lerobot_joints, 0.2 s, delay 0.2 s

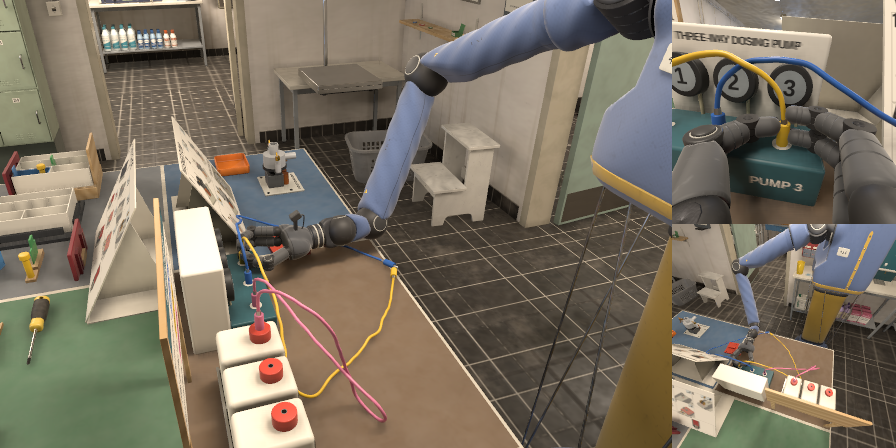R joints 36 62 -93 90 58 -10 155, 809 -490 88, 99 12 0, 12 -99 3, 6, tips 0 -16 157, 15 10 162, -15 15 161. Torso joints 875. Base. Camera 900 581 764, -26 -83 -49, -96 29 0
{"j1.pos": 35.7, "j2.pos": 61.6, "j3.pos": -92.7, "j4.pos": 89.7, "j5.pos": 57.6, "j6.pos": -9.7, "j7.pos": 155.1, "grip.pos": 4, "thumb_x.pos": 0.0, "thumb_y.pos": -15.6, "thumb_z.pos": 157.2, "index_x.pos": 15.2, "index_y.pos": 10.1, "index_z.pos": 161.6, "middle_x.pos": -15.2, "middle_y.pos": 14.9, "middle_z.pos": 160.7, "t1.pos": 874.6, "forward.pos": 0.0, "left.pos": 0.0, "turn_left.pos": 0.0}

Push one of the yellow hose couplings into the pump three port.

{"j1.pos": 36.6, "j2.pos": 61.6, "j3.pos": -94.1, "j4.pos": 89.8, "j5.pos": 58.2, "j6.pos": -10.1, "j7.pos": 155.1, "grip.pos": 0, "thumb_x.pos": 0.0, "thumb_y.pos": 1.6, "thumb_z.pos": 146.8, "index_x.pos": 15.2, "index_y.pos": -5.8, "index_z.pos": 151.6, "middle_x.pos": -15.2, "middle_y.pos": -1.3, "middle_z.pos": 151.5, "t1.pos": 874.1, "forward.pos": 0.0, "left.pos": 0.0, "turn_left.pos": 0.0}
